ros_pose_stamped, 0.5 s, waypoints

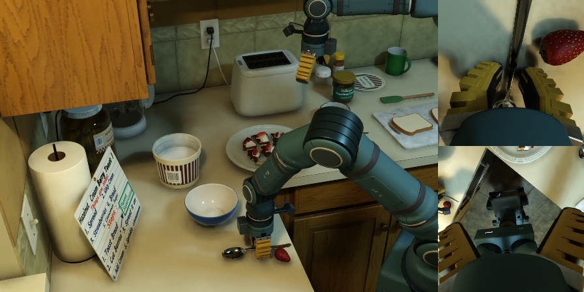R 510 -105 363, 0 0 -100, 0 -100 0, 87. L 478 241 15, 0 0 -100, -72 70 0, 24. Camera -34 1142 1040, 47 -68 -56, -84 -55 -4
right_pose: {position: {x: 0.5095, y: -0.1047, z: 0.3630}, orientation: {x: -1.000, y: 0.000, z: 0.000, w: 0.000}}
right_gripper: {position: 0.0870}
left_pose: {position: {x: 0.4776, y: 0.2413, z: 0.0152}, orientation: {x: -0.389, y: 0.921, z: 0.001, w: 0.002}}
left_gripper: {position: 0.0240}

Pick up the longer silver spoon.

right_pose: {position: {x: 0.5096, y: -0.1047, z: 0.3629}, orientation: {x: -1.000, y: 0.000, z: 0.000, w: 0.000}}
left_pose: {position: {x: 0.4776, y: 0.2413, z: 0.0126}, orientation: {x: -0.389, y: 0.921, z: 0.001, w: 0.002}}
left_gripper: {position: 0.0201}
